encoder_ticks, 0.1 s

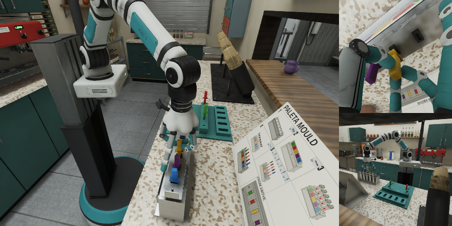R joints 50 39 84 0 58 -38, 452 -471 174, 0 1 -100, 98 -22 0, 13, tips 0 -14 132, 89 -29 145, 9 12 132, -9 12 132, -100 -33 140. Torso joints 792. Base. Camera 403 -874 561, 3 84 -54, 100 -4 0
2621,2486,3003,2053,2706,1617,13,0,-14,132,89,-29,145,9,12,132,-9,12,132,-100,-33,140,792,0,0,2048

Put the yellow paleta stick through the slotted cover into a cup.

2621,2499,3005,2053,2692,1617,0,0,2,118,90,-29,145,2,-1,121,0,0,121,-100,-32,140,792,0,0,2048
